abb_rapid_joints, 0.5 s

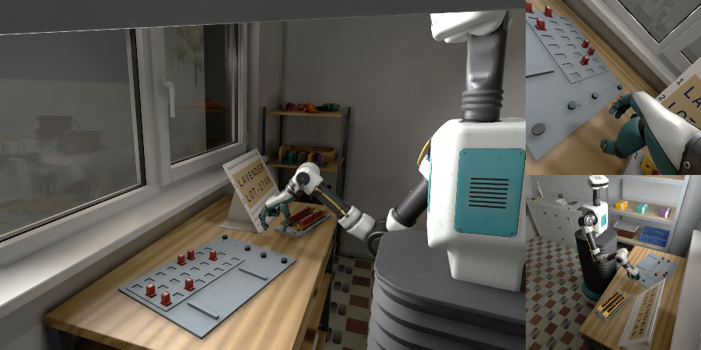R joints 25 11 108 18 -91 -6, 535 -257 82, 0 0 -100, 98 22 0, 49, tips 15 15 124, 24 79 126, 6 79 125, -10 40 66, -22 39 59. Torso joints 287. Base. Camera 134 749 544, 40 -88 -25, -91 -41 2
MoveAbsJ [24.7,10.9,108.2,17.9,-91.2,-6.4], vmax, fine, tool0;
g_MoveTo 49.2;
Set_thumb [15.2,14.6,124.4];
Set_index [24.0,79.1,125.6];
Set_middle [5.8,78.6,125.0];
Set_ring [-10.0,40.0,65.8];
Set_little [-21.6,38.8,59.3];
Set_torso [287.3];
Set_base [0.0,0.0,0.0];

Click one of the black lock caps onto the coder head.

MoveAbsJ [25.3,-6.4,106.7,4.2,-92.0,-15.6], vmax, fine, tool0;
Set_thumb [15.2,14.7,124.4];
Set_index [24.1,79.5,125.7];
Set_ring [-10.1,40.1,65.7];
Set_little [-20.8,38.9,58.6];
Set_base [-0.1,0.1,0.0];
